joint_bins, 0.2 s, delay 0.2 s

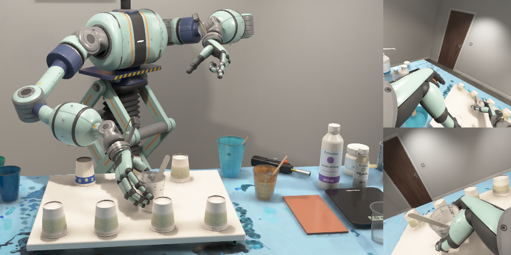R joints 29 63 -34 86 17 -39 126, 663 -532 852, 75 29 -59, 37 -93 1, 70, tips 15 6 125, 21 91 126, 4 92 126, -13 91 123. L joints 99 12 -87 93 57 -48 113, 572 -196 1094, -1 -77 -64, -100 2 -1, 71, tips 15 12 123, 15 -105 124, 6 -43 74, -10 -40 66. Torso joints 341. Camera 1502 -1460 1418, -58 75 -30, 79 62 1

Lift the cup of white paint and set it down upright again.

127 134 126 132 128 129 134 255 128 128 128 128 128 127 128 128 128 128 128 128 128 128 128 128 127 128 128 189 128 128 128 128 128 128 128 128 128 128 128 128 129
